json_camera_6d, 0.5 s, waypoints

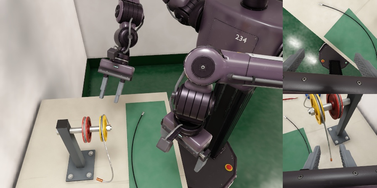R -110 11 746, -28 95 11, -95 -29 8, 41. L 106 155 590, 0 68 73, -66 -55 51, 110. Camera 804, 0 -68 -73
{"right": {"position": [-0.110, 0.011, 0.746], "rotation": [-0.108, 0.086, -0.990, -0.954, -0.288, 0.079], "gripper": 0.041}, "left": {"position": [0.106, 0.155, 0.590], "rotation": [-0.748, 0.490, -0.448, -0.664, -0.547, 0.509], "gripper": 0.110}}

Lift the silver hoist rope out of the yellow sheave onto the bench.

{"right": {"position": [-0.110, 0.019, 0.738], "rotation": [-0.028, 0.025, -0.999, -0.962, -0.273, 0.020], "gripper": 0.041}, "left": {"position": [0.107, 0.155, 0.591], "rotation": [-0.748, 0.489, -0.449, -0.664, -0.548, 0.508], "gripper": 0.110}}
